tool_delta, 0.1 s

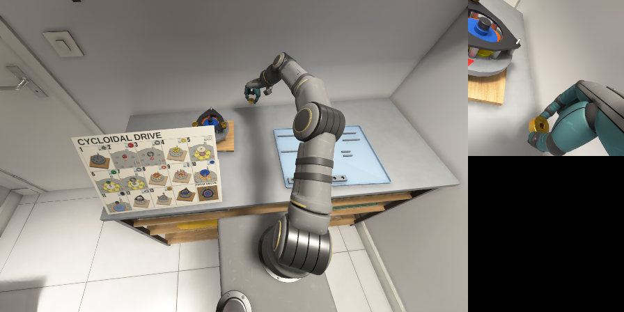R 77 543 653, 0 100 0, -81 0 58, 10, tips 12 24 104, 13 55 105, 5 38 53. Base. Head -6 57. Camera 690, 0 83 55, 100 0 0

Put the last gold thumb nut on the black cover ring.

R546554494500500488490t501516495i502484495m500500500 B500500500
